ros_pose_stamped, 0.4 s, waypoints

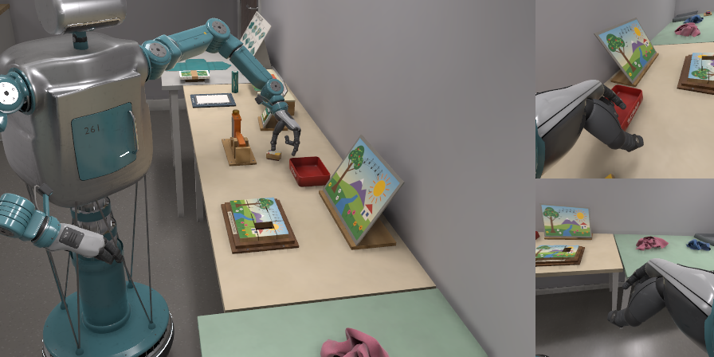R 497 -271 141, -20 54 -82, 94 34 0, 34, tips 15 13 124, 15 80 126, 6 44 74. L 372 541 83, 10 -45 -89, -98 -20 -1, 41, tips 15 -8 124, 15 -85 125, 7 -44 74. Base. Camera 1354 -783 842, -55 69 -47, 77 63 3
right_pose: {position: {x: 0.4974, y: -0.2714, z: 0.1405}, orientation: {x: -0.547, y: -0.782, z: -0.172, w: 0.246}}
right_gripper: {position: 0.0335}
right_thumb: {thumb_x: 0.0150, thumb_y: 0.0133, thumb_z: 0.1242}
right_index: {index_x: 0.0151, index_y: 0.0799, index_z: 0.1255}
right_middle: {middle_x: 0.0064, middle_y: 0.0438, middle_z: 0.0739}
left_pose: {position: {x: 0.3721, y: 0.5409, z: 0.0830}, orientation: {x: 0.752, y: -0.615, z: 0.188, w: 0.147}}
left_gripper: {position: 0.0412}
left_thumb: {thumb_x: 0.0149, thumb_y: -0.0080, thumb_z: 0.1242}
left_index: {index_x: 0.0147, index_y: -0.0847, index_z: 0.1254}
left_middle: {middle_x: 0.0065, middle_y: -0.0436, middle_z: 0.0738}
base: {forward: 0.0000, left: 0.0000, turn_left: 0.000}

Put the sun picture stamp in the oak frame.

right_pose: {position: {x: 0.4973, y: -0.2714, z: 0.1407}, orientation: {x: -0.547, y: -0.782, z: -0.171, w: 0.246}}
right_gripper: {position: 0.0334}
right_thumb: {thumb_x: 0.0150, thumb_y: 0.0125, thumb_z: 0.1242}
right_index: {index_x: 0.0151, index_y: 0.0798, index_z: 0.1255}
right_middle: {middle_x: 0.0064, middle_y: 0.0440, middle_z: 0.0743}
left_pose: {position: {x: 0.2758, y: 0.6173, z: 0.0675}, orientation: {x: 0.809, y: -0.553, z: 0.164, w: 0.113}}
left_gripper: {position: 0.0413}
left_thumb: {thumb_x: 0.0150, thumb_y: -0.0079, thumb_z: 0.1242}
left_index: {index_x: 0.0147, index_y: -0.0840, index_z: 0.1254}
left_middle: {middle_x: 0.0065, middle_y: -0.0438, middle_z: 0.0731}
